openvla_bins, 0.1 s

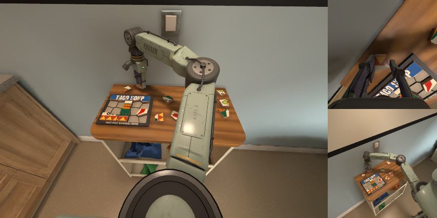R -130 -152 719, -1 67 74, 60 60 -53, 38. Base. Camera 1341, 0 -66 -75

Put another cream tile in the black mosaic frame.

129 131 123 128 110 108 71 128 128 128
